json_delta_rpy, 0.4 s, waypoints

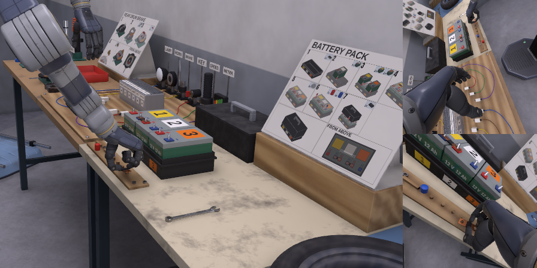R 355 -269 25, 0 0 -100, 100 1 0, 4, tips 18 32 107, 18 60 108, 7 43 65, -10 41 58, -22 41 52. L 420 270 251, -7 25 -97, -25 93 26, 85, tips 15 3 124, 21 -97 125, 4 -97 125, -12 -98 122, -27 -94 107. Base. Camera -91 -1344 534, 50 80 -32, 86 -51 6

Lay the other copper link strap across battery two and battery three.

{"right": {"position": {"x": -0.3, "y": 0.0, "z": 30.1}, "grip": 0.00, "thumb": {"thumb_x": 0.9, "thumb_y": 8.0, "thumb_z": -4.0}, "index": {"index_x": 1.0, "index_y": -5.8, "index_z": -3.2}, "middle": {"middle_x": 0.0, "middle_y": 0.5, "middle_z": -1.0}, "ring": {"ring_x": 0.0, "ring_y": 0.6, "ring_z": -1.0}, "little": {"little_x": 0.0, "little_y": 0.9, "little_z": -1.8}}, "left": {"position": {"x": -0.2, "y": 0.0, "z": 0.0}, "rotation": {"roll": -0.1, "pitch": 0.0, "yaw": 0.0}, "grip": 0.89, "thumb": {"thumb_x": 0.0, "thumb_y": 0.4, "thumb_z": -0.7}, "index": {"index_x": 0.0, "index_y": -0.2, "index_z": 0.0}, "middle": {"middle_x": 0.0, "middle_y": -0.1, "middle_z": -0.4}, "ring": {"ring_x": 0.0, "ring_y": -0.2, "ring_z": 0.0}, "little": {"little_x": -0.7, "little_y": -3.0, "little_z": -1.4}}, "base": {"forward": 0.0, "left": -0.1, "turn_left": 0.0}}
